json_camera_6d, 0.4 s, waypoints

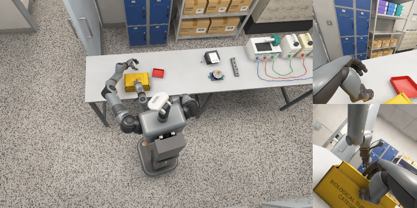R -178 -164 1827, -19 -26 95, -18 -94 -30, 39, tips 16 25 121, 27 81 125, 6 81 125, -13 40 66. L -180 -354 1888, 60 28 75, 3 93 -37, 51, tips 16 -13 123, 27 -80 124, 6 -80 124, -13 -40 67. Base. Camera 2639, 3 -38 -93
{"right": {"position": [-0.178, -0.164, 1.827], "rotation": [-0.965, 0.224, -0.135, -0.176, -0.939, -0.297], "gripper": 0.039, "thumb": [0.016, 0.025, 0.121], "index": [0.027, 0.081, 0.125], "middle": [0.006, 0.081, 0.125], "ring": [-0.013, 0.040, 0.066]}, "left": {"position": [-0.180, -0.354, 1.888], "rotation": [0.796, -0.246, -0.553, 0.028, 0.928, -0.373], "gripper": 0.051, "thumb": [0.016, -0.013, 0.123], "index": [0.027, -0.080, 0.124], "middle": [0.006, -0.080, 0.124], "ring": [-0.013, -0.040, 0.067]}, "base": [0.000, 0.000, 0.000]}

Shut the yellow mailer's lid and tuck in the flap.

{"right": {"position": [-0.180, -0.165, 1.832], "rotation": [-0.965, 0.223, -0.137, -0.174, -0.938, -0.299], "gripper": 0.056, "thumb": [0.018, 0.005, 0.125], "index": [0.026, 0.079, 0.125], "middle": [0.006, 0.080, 0.124], "ring": [-0.013, 0.040, 0.066]}, "left": {"position": [-0.183, -0.360, 1.885], "rotation": [0.795, -0.249, -0.553, 0.028, 0.926, -0.376], "gripper": 0.050, "thumb": [0.017, -0.013, 0.123], "index": [0.026, -0.079, 0.124], "middle": [0.006, -0.079, 0.124], "ring": [-0.013, -0.040, 0.067]}, "base": [0.000, 0.000, 0.000]}
